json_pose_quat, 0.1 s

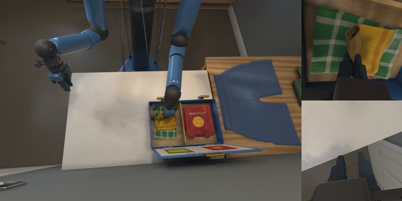R 416 -399 197, 30 1 -95, 95 -8 30, 24. L 558 122 59, 25 0 -97, 97 1 25, 6. Base. Camera 751 -47 947, -31 9 -95, 6 100 7
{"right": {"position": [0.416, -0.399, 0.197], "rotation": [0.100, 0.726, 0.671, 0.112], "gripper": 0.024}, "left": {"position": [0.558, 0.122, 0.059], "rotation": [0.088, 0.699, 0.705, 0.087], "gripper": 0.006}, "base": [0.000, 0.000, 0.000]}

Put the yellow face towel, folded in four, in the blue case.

{"left": {"gripper": 0.024}}
